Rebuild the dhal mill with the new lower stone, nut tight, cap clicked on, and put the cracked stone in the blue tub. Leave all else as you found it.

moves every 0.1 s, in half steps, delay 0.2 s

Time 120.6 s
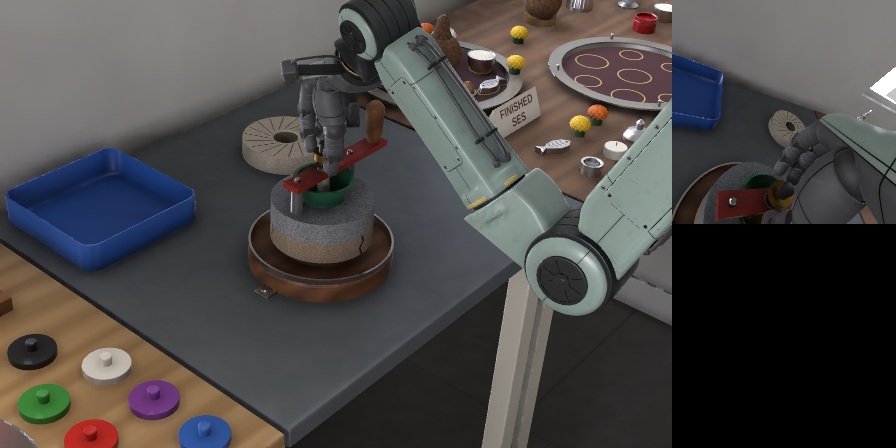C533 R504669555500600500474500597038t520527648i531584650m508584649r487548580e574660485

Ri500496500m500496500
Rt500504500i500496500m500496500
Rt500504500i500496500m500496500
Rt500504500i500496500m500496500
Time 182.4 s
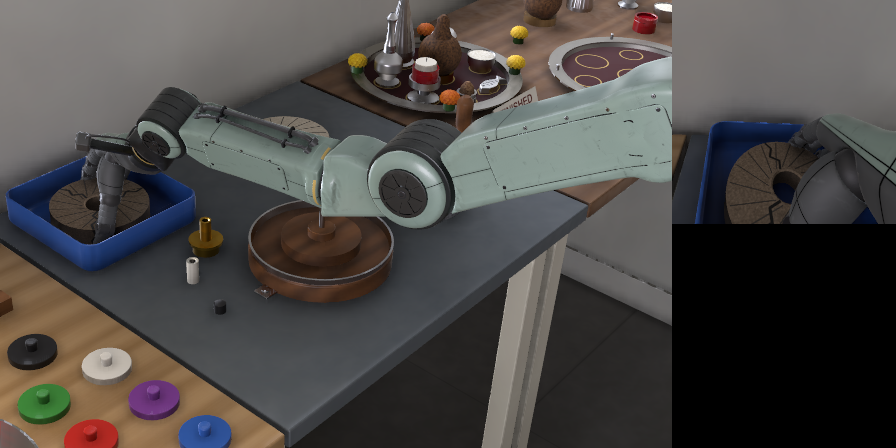C533 R425706571467594497472494596115t521484646i528637644m504635646r483629645e531646504

Rt500501500i500501500m500500499r501501499
Rt500499499i500503499m500502498r500503498
Rt498494495i500505496m500506495r500507495
Rt499490492i500505495m501508493r500510493
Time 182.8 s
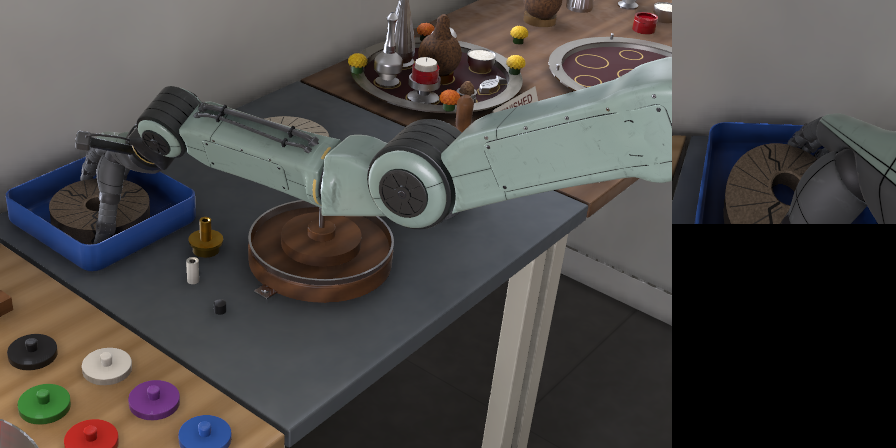C533 R425705571466594497472493596115t521481645i528638643m505636645r484630644e531646504

Rt499492495i500502497m501504496r500509494
Rm500500499
Rt499497499m500498501
hold
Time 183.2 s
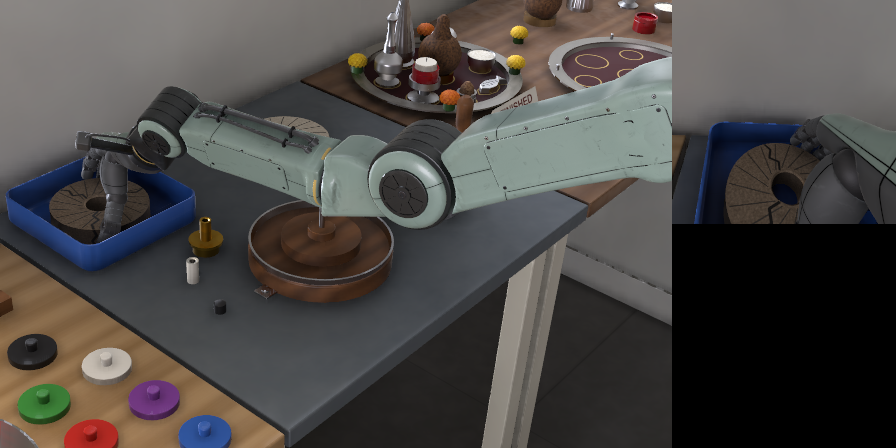C533 R425706571467594497472493596115t520472638i528641639m505641640r484641636e531646504

hold
Ri500499500
hold
R500500500497500501500
R500502500
R500500500498500499500
hold
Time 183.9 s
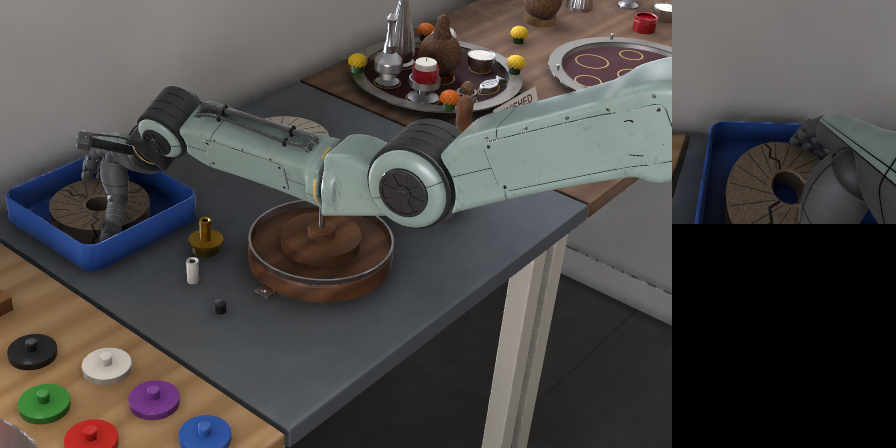C533 R425706571466594496472495596115t520472638i528640639m505641640r484641636e531646504

hold
R498484499
R498466499
R502456501
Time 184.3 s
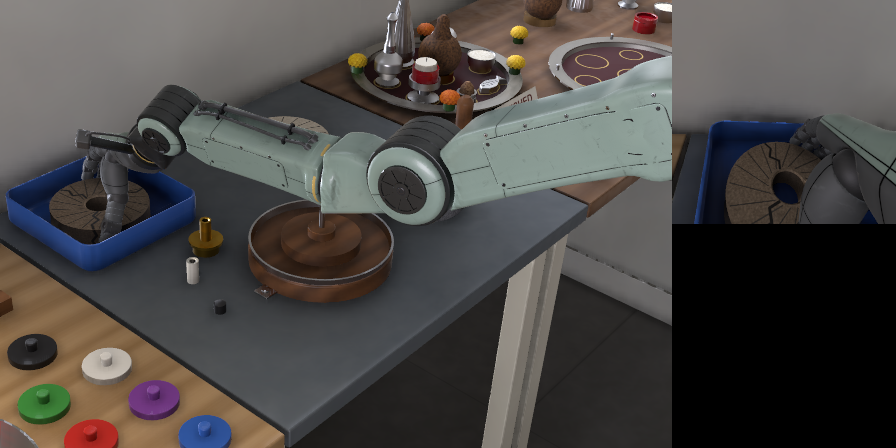C533 R424703571467594495472495596115t520472638i528640639m505641640r484641636e531645504

R508454506500502500500t500498499i500502499m500502498r500503498
R528460525t500494497i500506496m500506495r500506495
R550470544500502500500t500494497i500506496r500506495
R567480559t500496498
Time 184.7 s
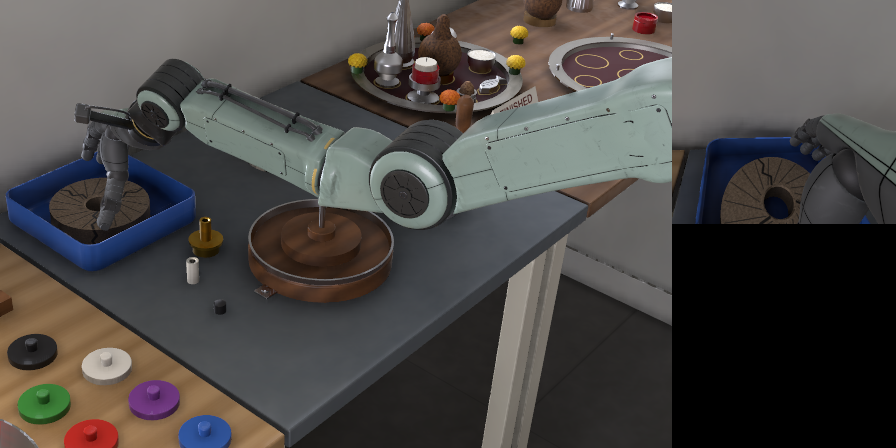C533 R427695573467594496473495596115t520469637i528642638m505643638r484644634e533648505

R579488567500504500500
R581496571
R581500571498504499500
R580502570500504500500
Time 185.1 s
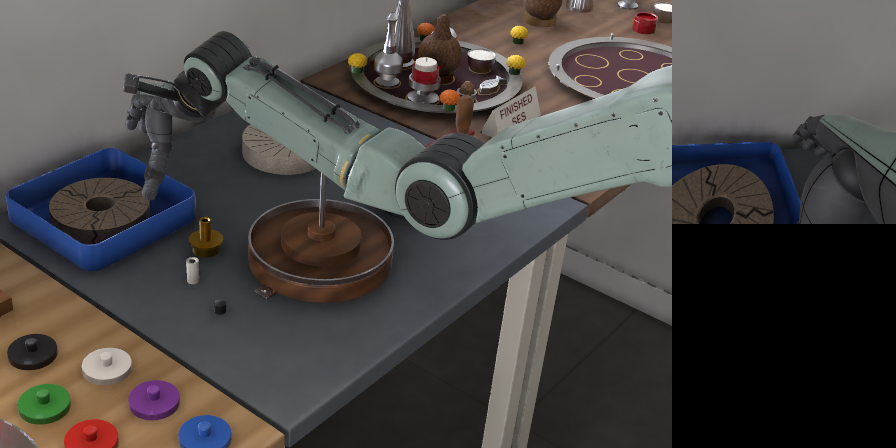C533 R443692588466594497476495597115t520465635i528646635m505647635r484647631e542654510

R580504568500504500500
R582506569500504500500
R580508568500504500500
R580512570500506500500
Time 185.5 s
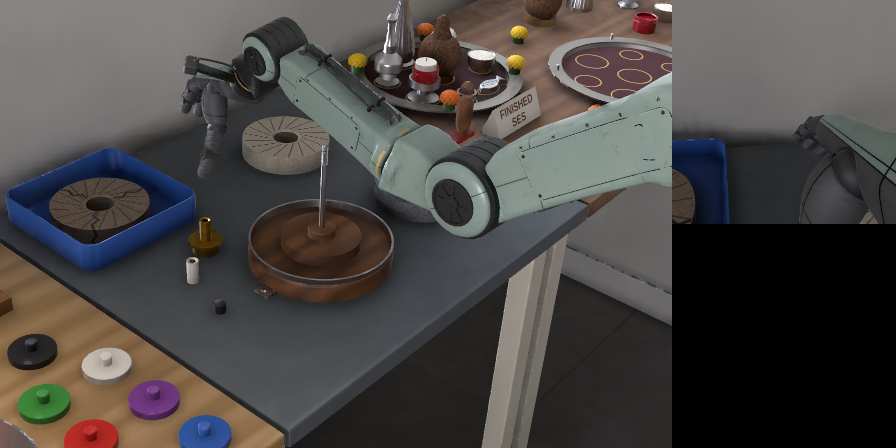C533 R461693604466594497479495598115t520465635i528646635m505647635r484647631e551657517

R580512570
R579516567500504500500
R574516563500504500500
R557516548501504498500
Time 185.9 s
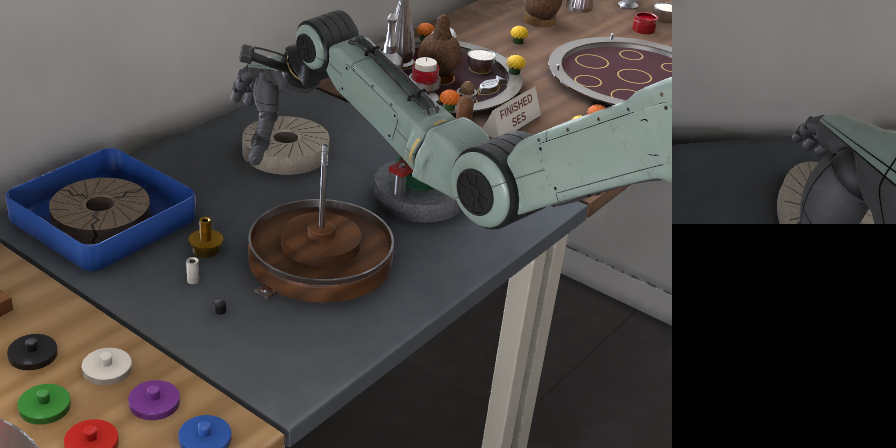C533 R481697621466594498482495598115t520465635i528646635m505647635r484647631e560658524

R538514532
R517508515
R505502503
hold
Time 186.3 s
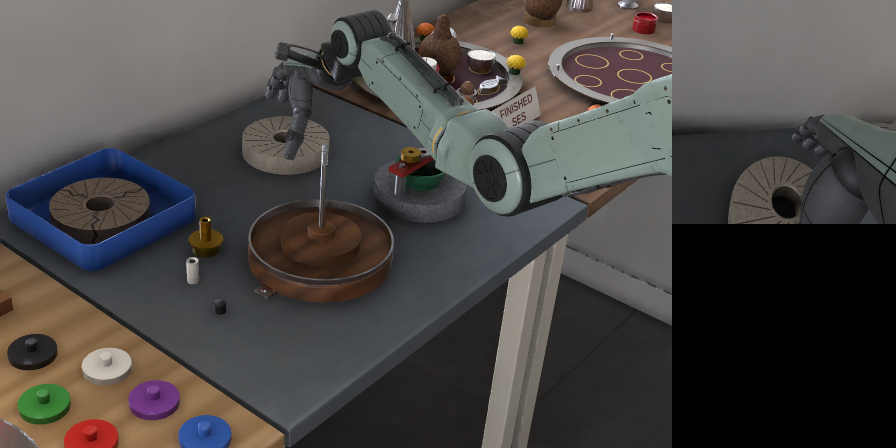C533 R488699627466594499483495598115t520465635i528646635m505647635r484647631e564657528

hold
R498518499501502503500
R497536501
R500540500
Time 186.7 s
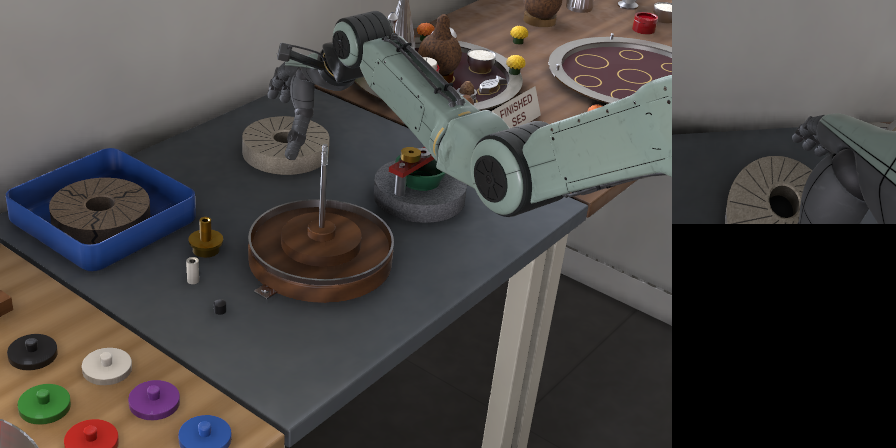C533 R488700627466594499484495599115t520465635i528646635m505647635r484647631e564657527

R499532502
R500520500
hold
hold
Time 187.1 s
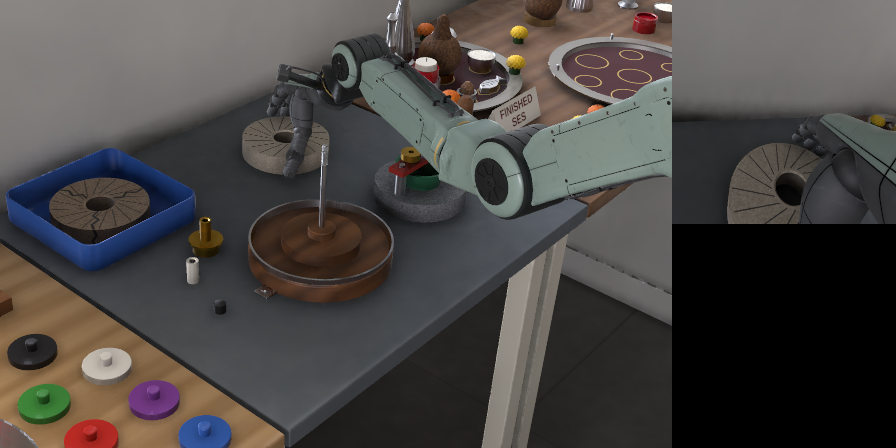C533 R488708627465594499484495599115t520465635i528646635m505647635r484647631e564658527

R501500498t500502501i500497502m500498501r500498502
Rt500506503i500494505m500495504r500495504
R500500500t500509505i500491507m500492507r500491507
Rt500510506i500489508m500490508r500489508
Rt500503503i500488507m500489508r500489508
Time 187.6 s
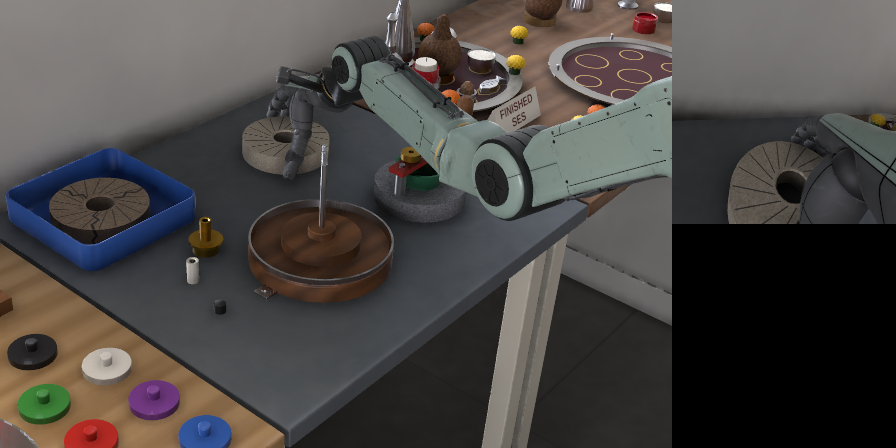C533 R488708627465594499484495599115t520471638i528640641m505641641r484641636e564658527

Rt500493496i500498500m500488507r500489507
Rm500488505r500489505
Rt500504501i499491504m500498500r500495502
Rt500526510i499480507m500493499
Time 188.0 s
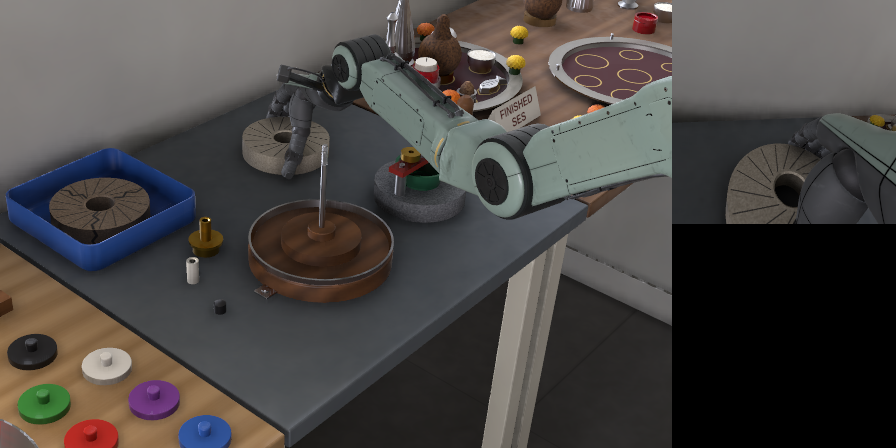C533 R488707628465594500484494599115t520467636i528636642m505630648r484630644e564658527

Rt502546513i499469508m500487500
Rt503547509i499467506m500485501r500498501
Rt503546506i499464507m500481502r500496502
Rt503546505i499462507m500480503r500492502
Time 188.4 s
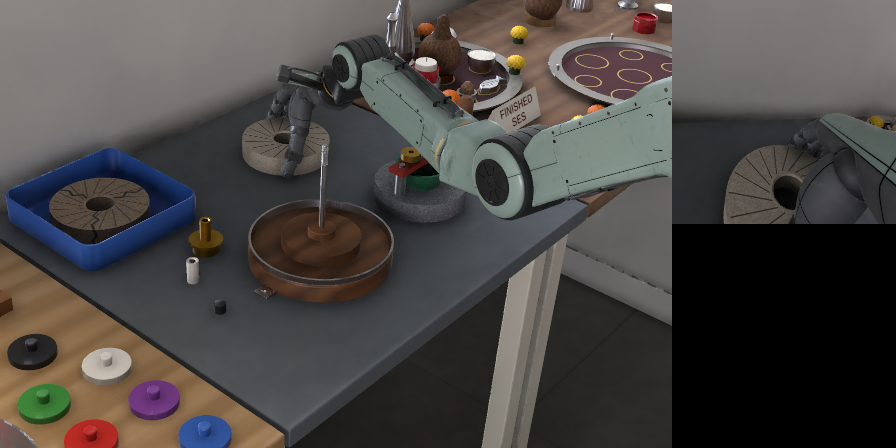C533 R488707628465594501484493599115t520481643i528631645m505629647r484629644e564658526

Rt502545505
Rt501545504
Rt500545504i499461507r500491502
hold
Rt498544504m501479502
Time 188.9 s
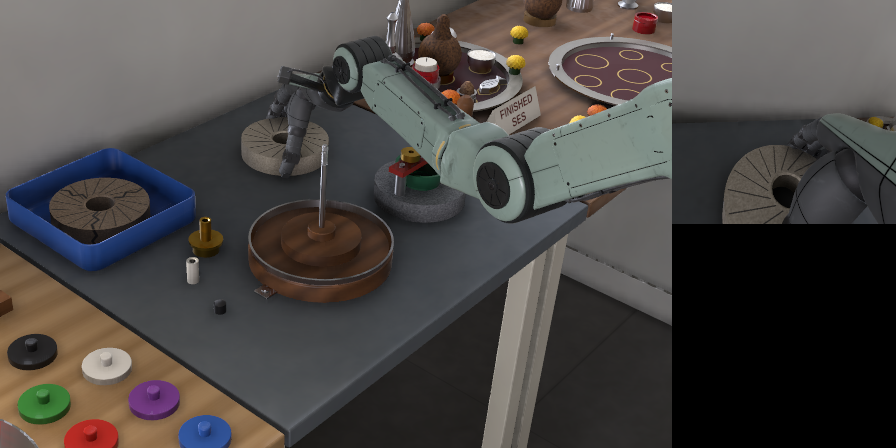C533 R488707627465594501484493598115t523482644i528633645m505629648r484627645e564658526

R498502499
R498498499t496543503i499458508
R498492499
R500488500t495542503m501477502
R499484502
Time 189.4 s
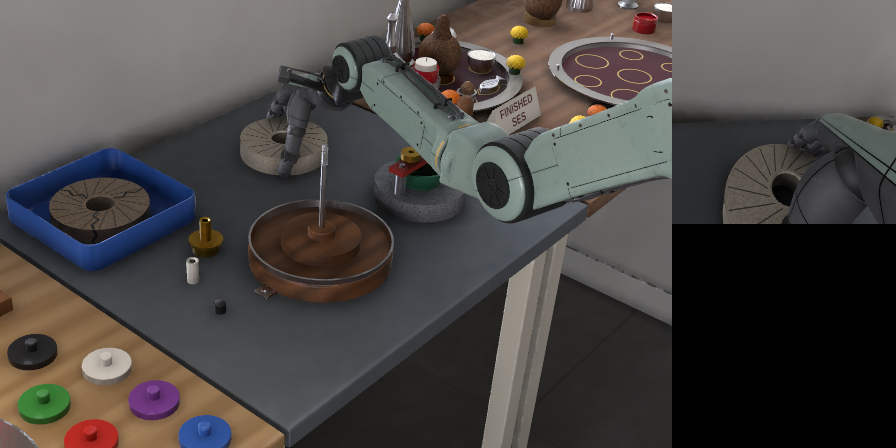C533 R488707627465594501484493599115t523484646i528635644m505631648r483628645e564659526

R499480502t493541502i499455508m501476502r502490502
hold
R502484501
hold
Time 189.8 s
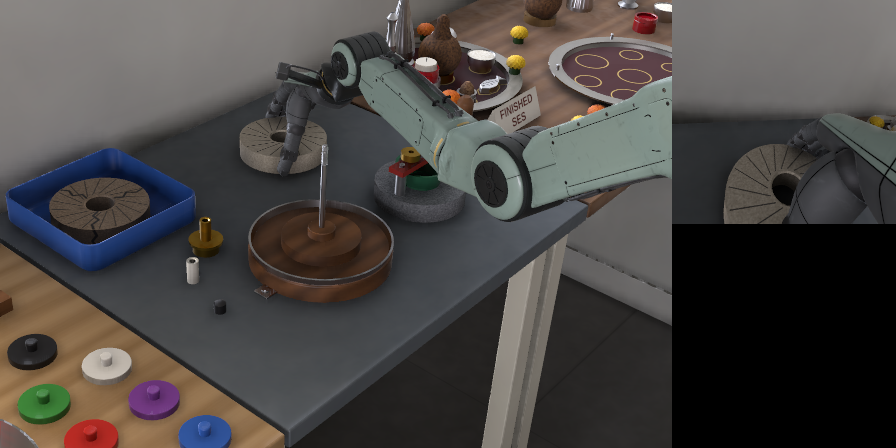C533 R487706627465594499484495599115t521484646i528635645m505632648r483628644e564658527

Rt495540503m501475502r503489502
R503488499
R501482498t495539503i498455508e500490500
R501468498e499476502
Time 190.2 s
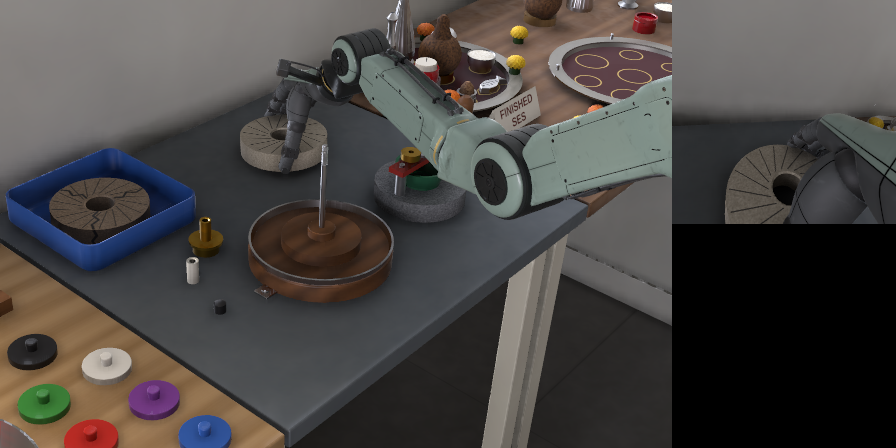C533 R487705627465594499484495599115t520484646i529635645m505632648r483629644e564658527

R503448499e499464502
R505436498t496538503m501475502r503489503e499458502
R504436497e499456502
R503444499e499456502
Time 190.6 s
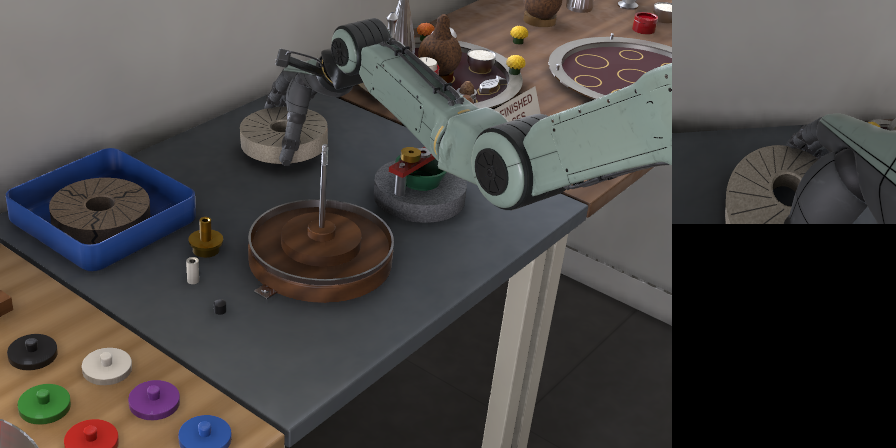C533 R487696628465594499484495599115t518484645i529634645m505631648r483628644e564651527

R501452498t497538503i497455507r503487503e499458502
R503452499e500458500
R504450497e500458500
R503446499e499456502
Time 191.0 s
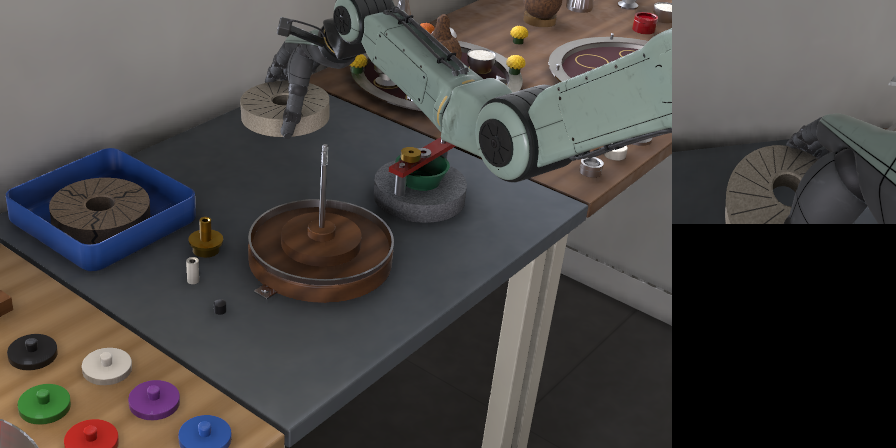C533 R487688627465594499484495599115t518484645i529634645m505631648r483628645e564641527

R503452499t498538503i497454507m501474501r504486503e499458502
R501464498e500460500
Re500476500
Rt499538503
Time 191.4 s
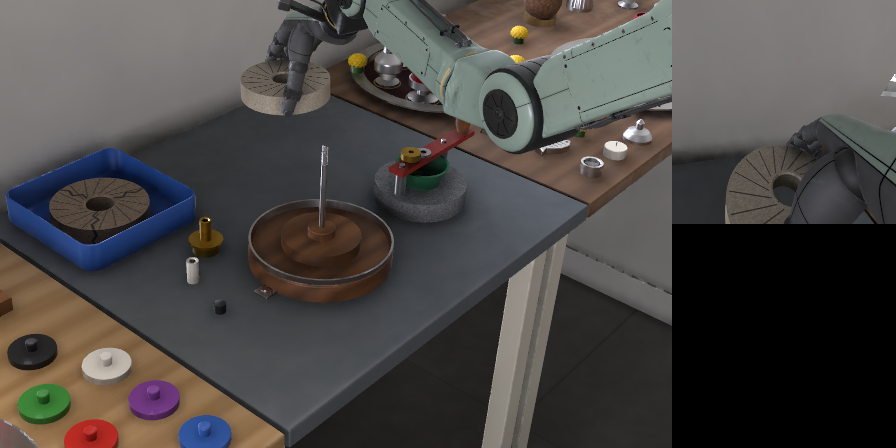C533 R487678628465594499484495599115t519484645i528634645m505631648r483628645e564632527

R504492497
hold
hold
R507482486501494498500
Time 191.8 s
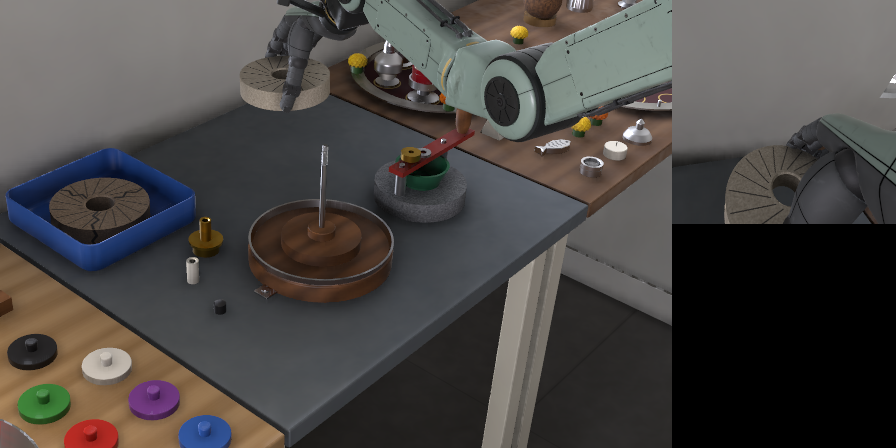C533 R487678628465594499484495599115t520483645i528634645m505631649r483628645e564631527

R510472471501490498500
R513464451500484500500i497453507r504486503
R515462432500478500500
R520458418500472500500
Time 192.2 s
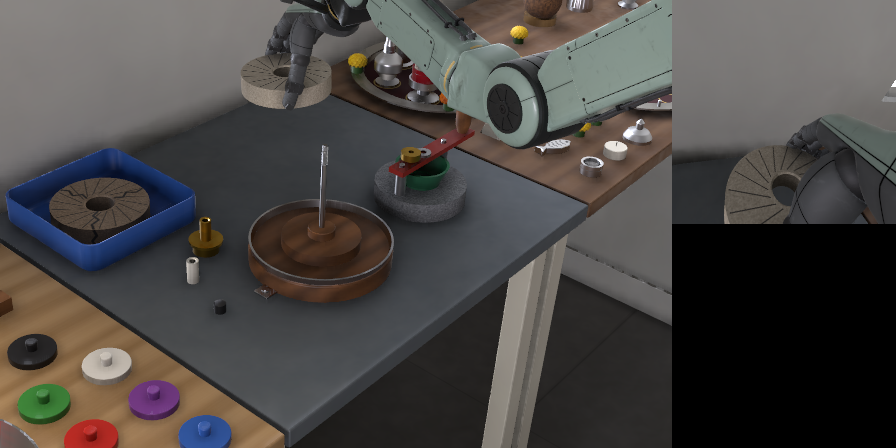C533 R488675623466594498479495598115t520483645i528634645m505631649r483628645e567636523

R520456408499468502500
R522458404497466501500
R523462402498466499500
R523464402498468499500
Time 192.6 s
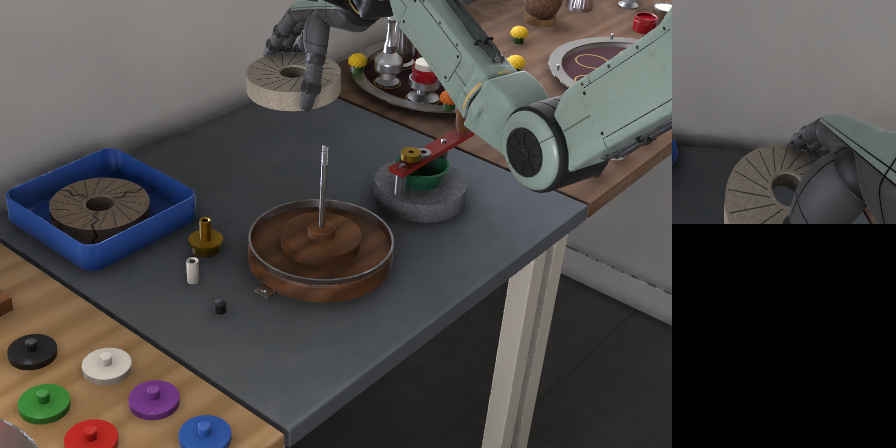C533 R492667605467594491459494591115t521483645i528634645m505631649r483627645e573646515

R522466400498468499500
R522466400498466499500
R522470400496466498500
R522476400496466498500
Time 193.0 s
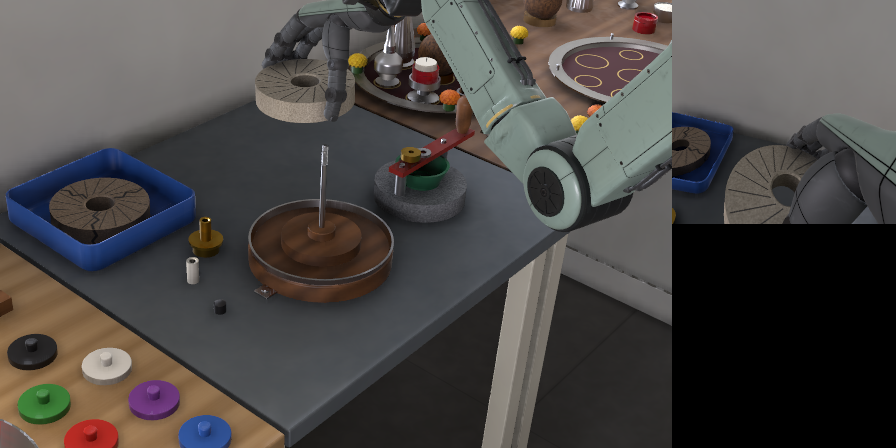C533 R498660580471594483435494576115t521483645i528634645m505631649r483627645e578652507

R520480403497468501500
R517488415497472501500
R514498429498476499500i496452507m501475502r505486503
R512512452498482499500
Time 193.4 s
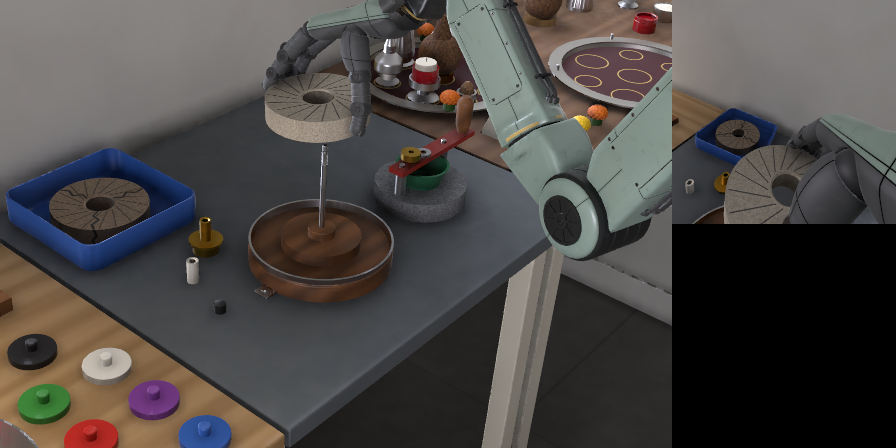C533 R502657562475594477421494561115t521483645i528634645m505631649r483627645e582656500

R508524475498488499500
R503540488
R502554496498498499500
R503572499
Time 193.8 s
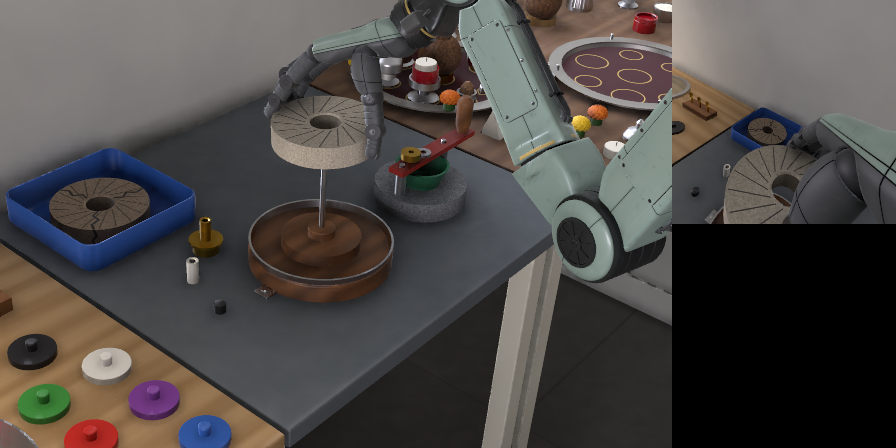C533 R504662553478594474414494552115t521483645i528634645m505631649r483627646e585659495

R503582499
R503580499
R503570499
R503550499
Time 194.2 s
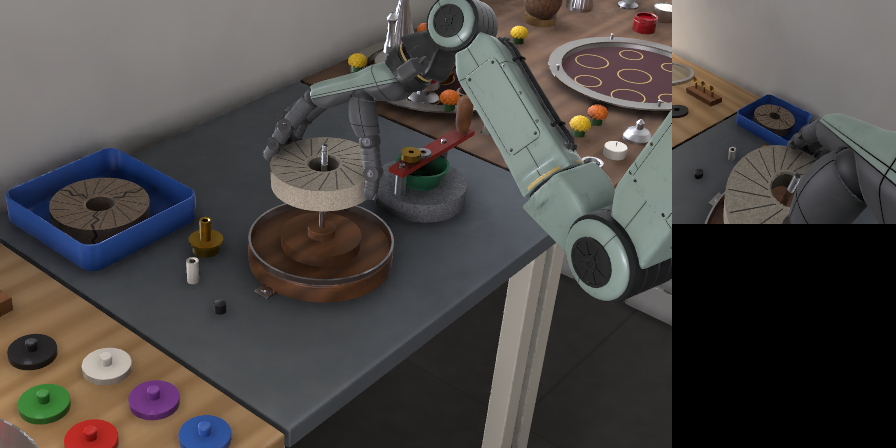C533 R504680552479594473414496551115t521483645i527634645m505631649r483627646e589662489

R503532499
R502510501t495539503r506487502
hold
hold
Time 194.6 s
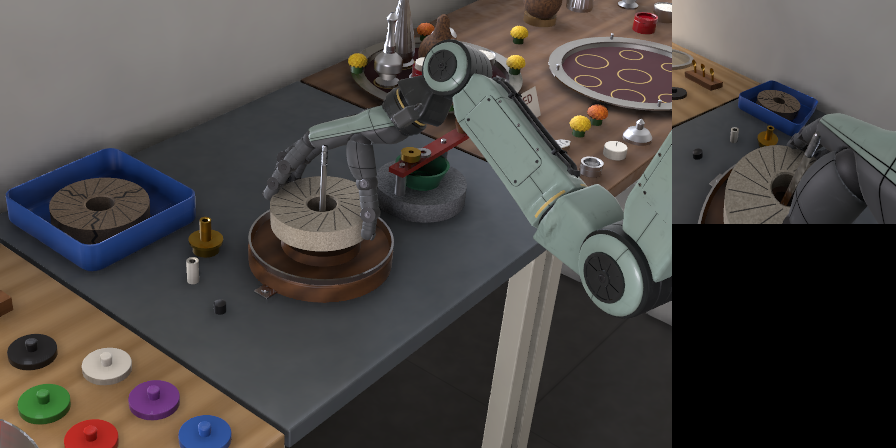C533 R504692552479594473414496551115t521483645i527634645m505631649r483627646e590663487

R503492499
hold
hold
hold
hold
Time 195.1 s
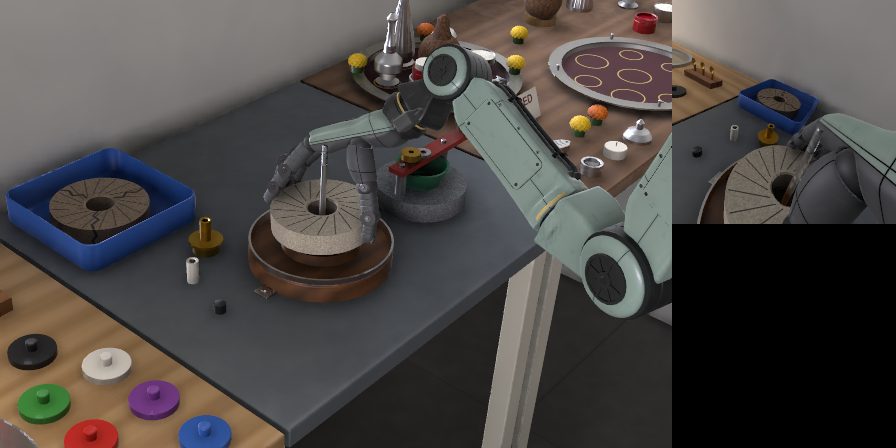C533 R504692552479594473414495551115t521483645i527634645m505631649r484627645e590663487

hold
R502492501501500503500
R503492504504500506500
R503496504
R504500502
R502502501502500501500
R503504499
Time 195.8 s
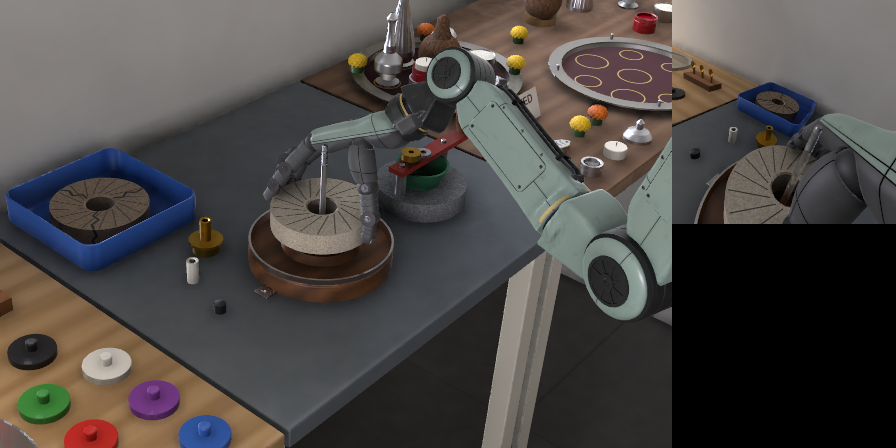C533 R504692553476594474414492551115t521483645i527634645m505631649r484627645e591663486

R503504499
R503504499
R502502501
R502504501
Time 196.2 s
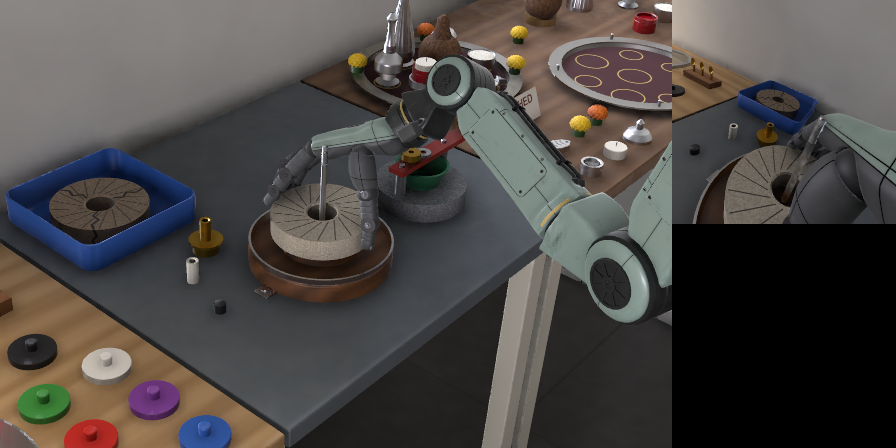C533 R504695553476594475414492551115t521483645i527634645m505631649r484627645e592663485

R502502501
hold
hold
R500494500
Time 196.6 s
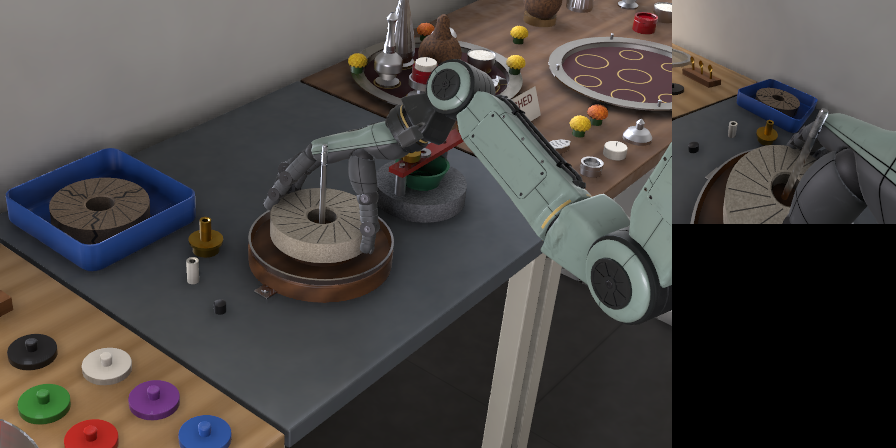C533 R504696553476594474414492551115t521483645i527634645m505631649r484627645e592663486

hold
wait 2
R502494501500500500500
hold
hold
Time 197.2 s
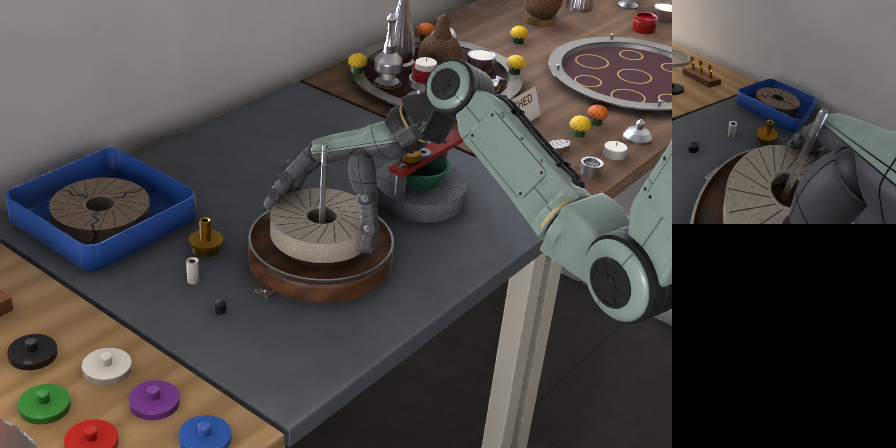C533 R504696553476593474414492551115t521483645i527634645m505631649r484627645e592663486

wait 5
R501498498500500500500t501535504i498462507m501480501r503489502
Rt497512503i499486505m500492501r502496501
Rt500499500i499500500m500501500r500501500
Ri500501500
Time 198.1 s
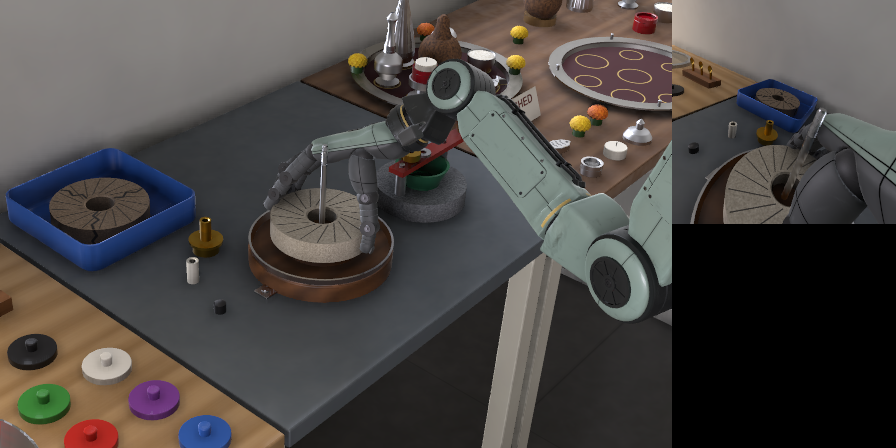C533 R504696553475593473414492551115t522482645i528635645m505631649r484628645e592663486

Rt499500499m500500499r501501499
Rt499501500i500500499m500500499
Rt499499499i500502498m500502498r501503498
Rt499495496i500507495m500507495r500506495
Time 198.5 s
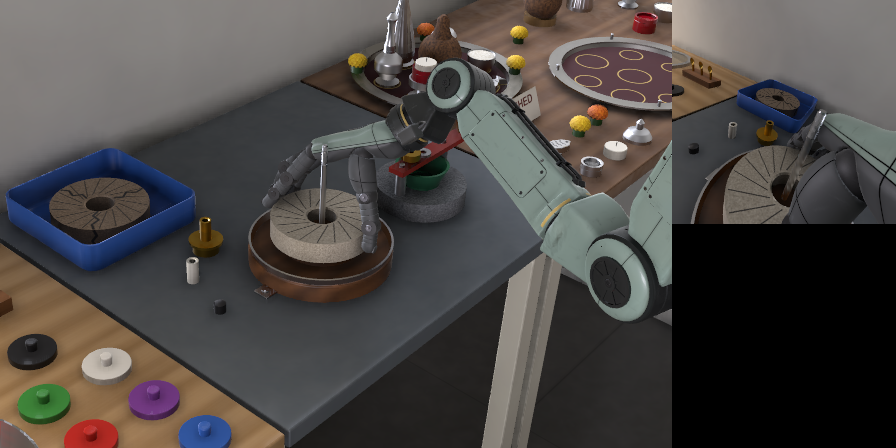C533 R504695553475593474415492551115t521480644i528636644m505633648r484629644e592663486

Rt499492493i500510491m500509493r500510493
Rt502489492i500511487m500509492r500509493
Rt496494496i500506492m500505495r500509494
Rt499496498i500500499m500502498
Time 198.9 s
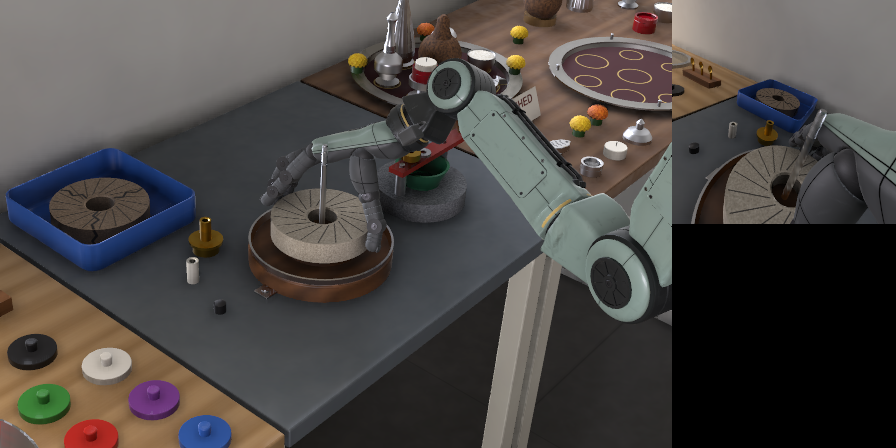C533 R504696553475593474414492551115t522473638i528644636m505642640r484640637e592663486

R500498500r500503498
R500484500503500499500t501499500i500496503
R499468497
R499460497i500499501
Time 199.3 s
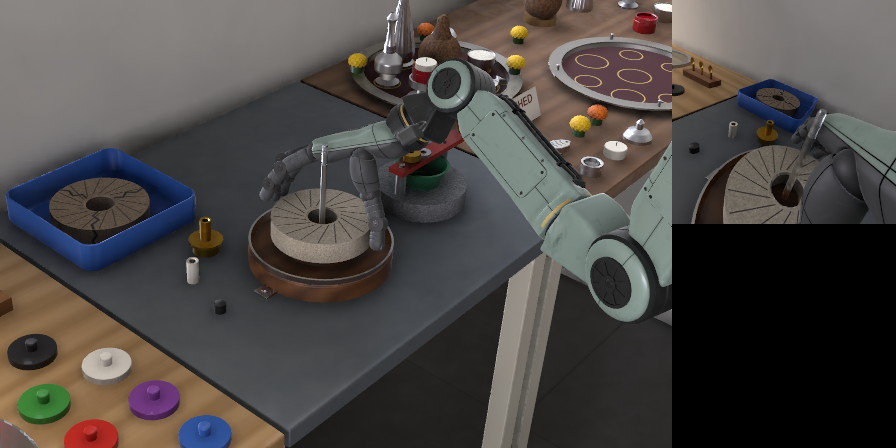C533 R504694553476594474414492551115t520471638i527643637m505643639r484644634e592663486

R501460498
R500474500
hold
R500498500
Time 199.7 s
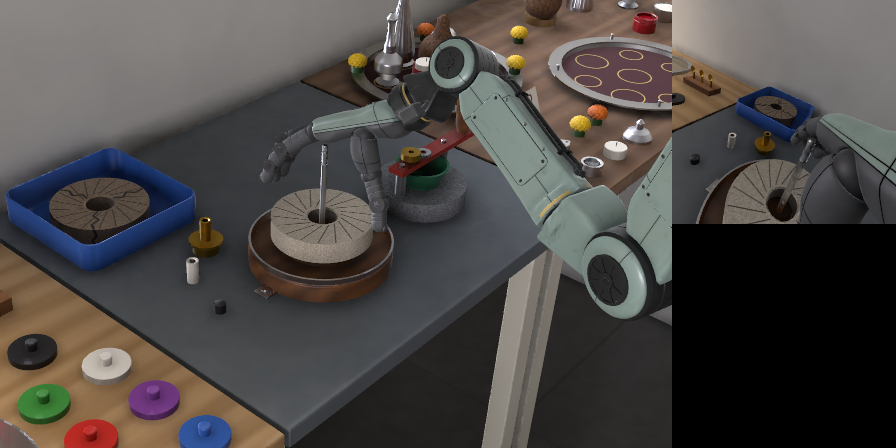C533 R504687553476594475414492551115t520470637i527642638m505643639r484644634e591663487

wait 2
Rt500501501i500498502m500499500r500498501
Rt500506504i501493506m501495503r499477506
Rt500512508i502485510m502489507r500431495
Rt500514509i503488508m503485510r501414466
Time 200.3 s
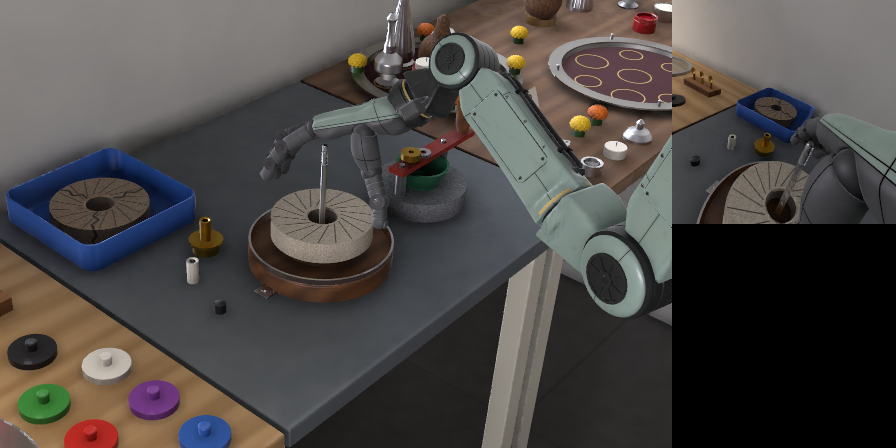C533 R504686553476594475414492551115t520471639i528640640m505642639r484638636e591663487

Rt503512506i502489506m502487508r503434447
Rt500507503r502472451
hold
hold
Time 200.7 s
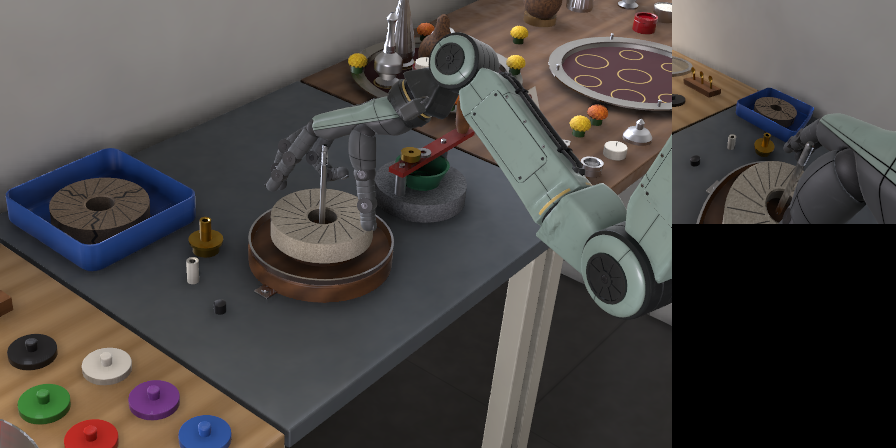C533 R504686553476594475414492551115t521486647i530626649m508626650r486549590e591663487

R498484499501502498500t499503501i500496501m500499500
R493466497504504495500t500506501i500493501m500495500
R480450490506504492500t500509501i500490501m500492500
R464446483507506490500t500510500i500490500m500490500
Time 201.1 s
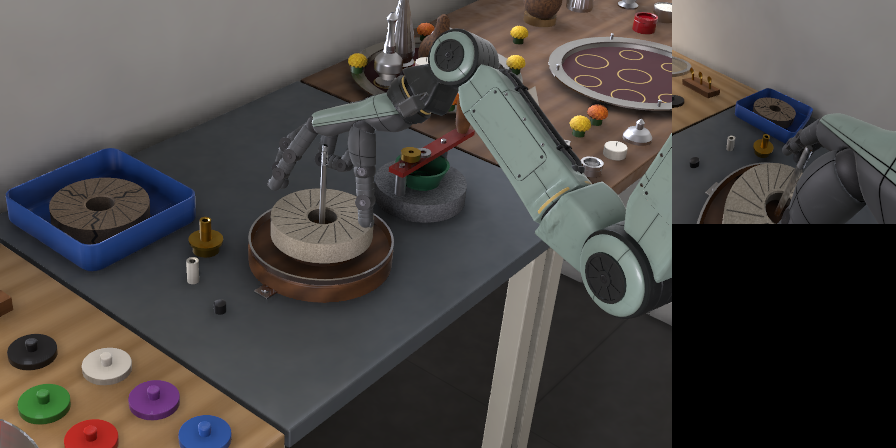C533 R503682553478595477415493553110t520491649i530619650m508623650r486549580e590663487

R442458478510506489500t500510500i500490500m500489500
R423476480510506489500t500511500i500490500m500489500
R411500490510508489500t500511500i501490500m500489500
R408518502511510487500t500511500i500490500m500489500
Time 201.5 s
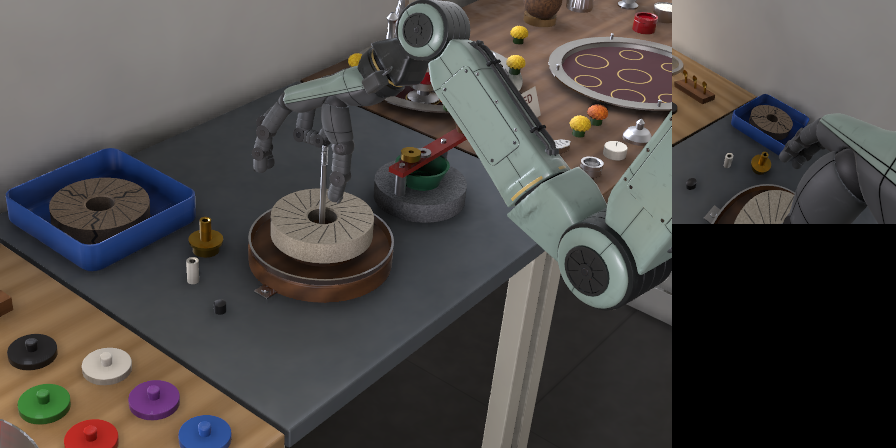C533 R492674549484597484417496556087t520503649i530608650m508611650r486549580e581660489

R411534514512510488500t500511500i500490500m500489500
R419546525512508488500t500511500i500490500m500489500
R431556531512508488500t500510500i500489500m500489500
R447556532512508490500t500509500i500489500m500489500
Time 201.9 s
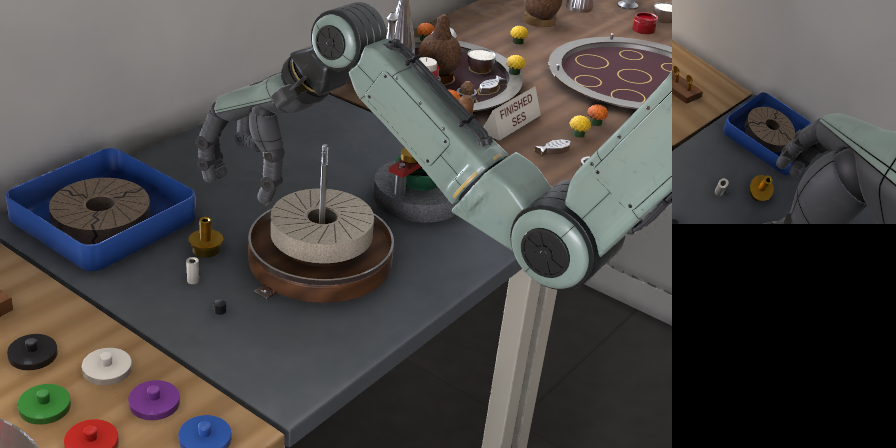C533 R471682553494600494421499562057t520518649i531593650m508595650r486549580e568654492

R469550523510506494500t500509500m500489500
R487538514506504496500t500509500i500494500m500495500
R497522505t500503500i500495500m500495500
R502506501t500503500m500497500
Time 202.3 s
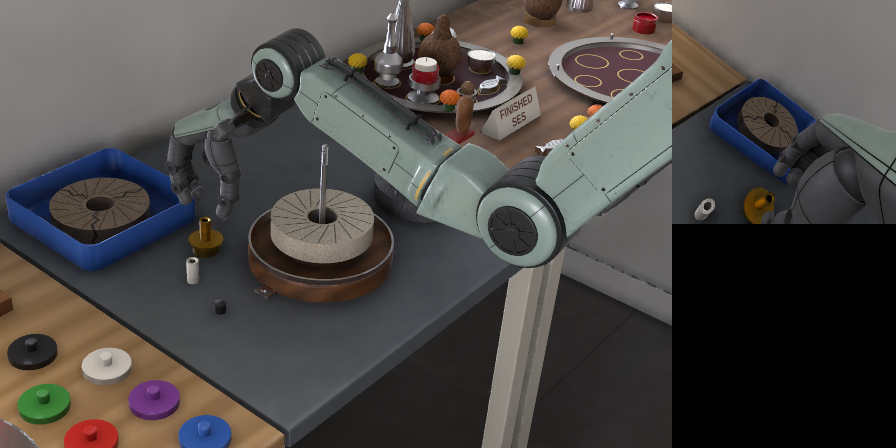C533 R465692557500600499424500565038t520527649i531584650m508584650r486549580e561651494

R503500499502500501500t500503499i500496499m500498499r500500499
R500500500t501517496i499491497m500492497r500500497
R500504500t500502500i500501500m500499500r501500500
R500516500t500506499i500498500m500497500r500500499
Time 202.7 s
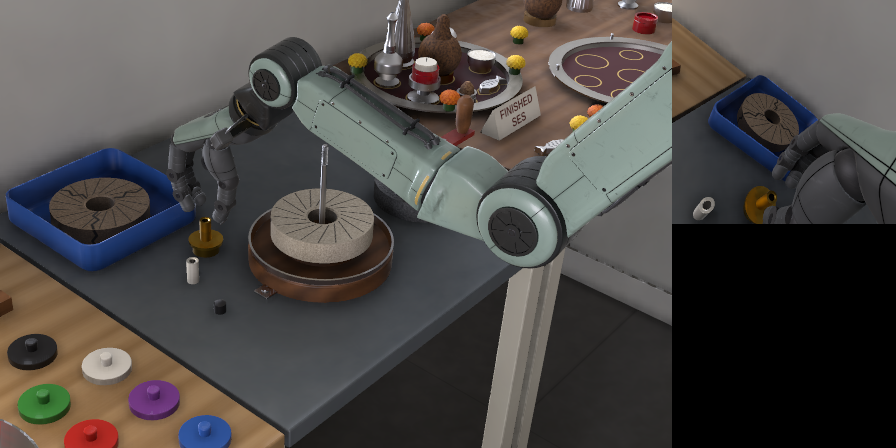C533 R465692557500600500424500565020t520538647i530576649m508578648r486549578e561651493

R501528498t499493502i501505501m500503502r500500501
R501530498
R501528498
R500518500
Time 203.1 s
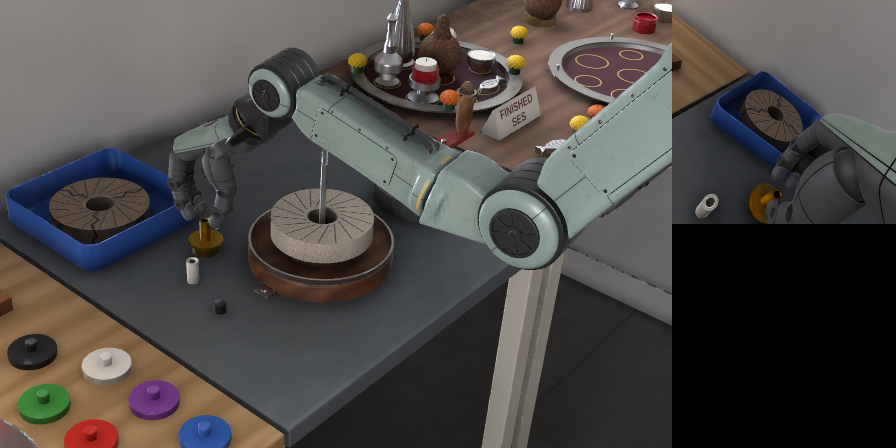C533 R465697557500600500424500565026t519534648i531579650m508580650r486549579e561651493

hold
hold
Rt500502500i500499500m500498500
Rt500506500i500496500m500495500
R500500500501500498500m500495500
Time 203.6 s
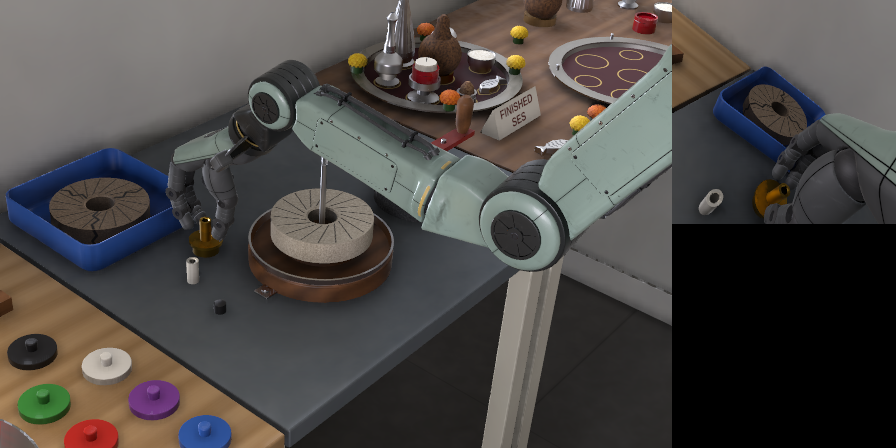C533 R465700557500600500424500565029t519532649i531580650m508580650r486549579e562651493

Rt500505500i500496500m500494500
Rt500504500i500496500m500494500
Rt500504500i500496500m500494500
Rt500504500i500496500m500494500
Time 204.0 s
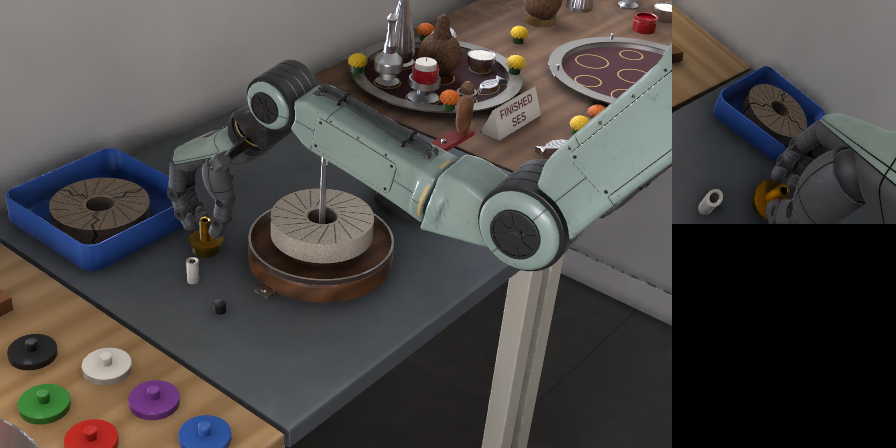C533 R465700557500600500424500565016t519539649i531575650m508573650r486549579e561651493

Rt500504500i500496500m500494500
Rt500499500i500496500m500494499
Rt500499500i500495500m500500499
R501500498i500495500
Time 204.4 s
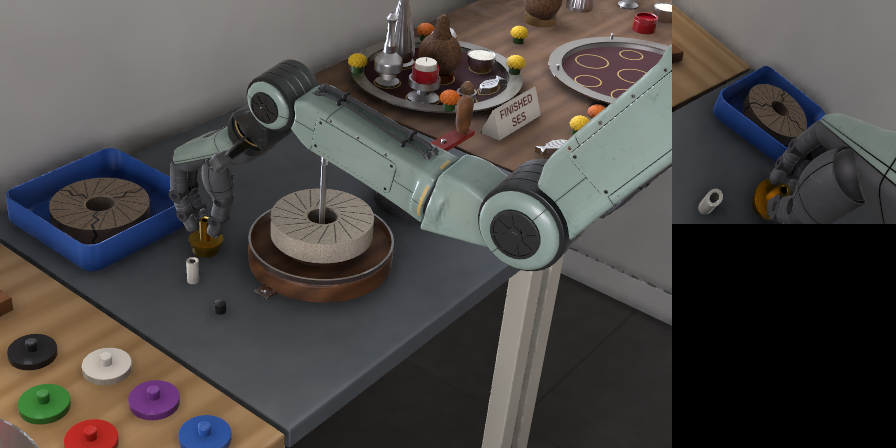C533 R465700557500600500424500565008t519541649i531570650m508567651r486549579e561651493

Ri500495500
Rt500505498i499499499m500497499
Rt501510497i499498498m500495498r500500498
Rt501508498m500495499r500500496
